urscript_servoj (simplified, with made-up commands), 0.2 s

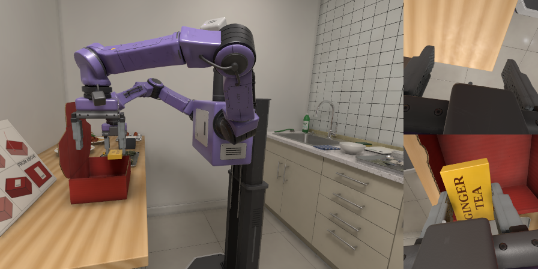R joints 122 23 62 95 -35 -89 -2, 492 -61 133, 0 0 -100, 100 -1 0, 54. L joints 157 41 28 98 -14 -95 -35, 491 279 244, 0 -9 -100, -100 -1 0, 94. Torso joints 707. Base. Camera 387 890 379, -28 -94 -18, -96 28 3
right: servoj([2.1234, 0.3984, 1.0821, 1.6645, -0.6152, -1.5549, -0.0317])
right: rq_move(109)
left: servoj([2.7410, 0.7231, 0.4959, 1.7062, -0.2384, -1.6603, -0.6133])
left: rq_move(0)
set_torso([0.707])
set_base([0.000, 0.000, 0.0000])

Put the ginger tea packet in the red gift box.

right: servoj([2.1057, 0.3985, 1.0726, 1.6691, -0.6415, -1.5306, -0.0373])
right: rq_move(117)
set_base([0.000, 0.000, -0.0004])
